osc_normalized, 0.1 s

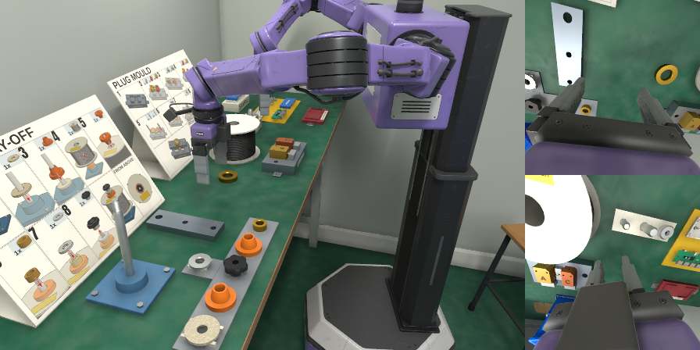R 416 -168 108, 0 1 -100, 15 -99 -1, 34. L 514 243 105, 0 0 -100, -24 -97 0, 94. Base. Camera 340 1093 553, 6 -88 -48, -100 -6 -1

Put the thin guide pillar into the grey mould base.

[0.086, -0.018, -0.003, -0.005, 0.004, 0.041, 0.27, 0.000, 0.000, 0.000, 0.000, 0.000, 0.000, -1.00, 0.000, 0.000, 0.000]
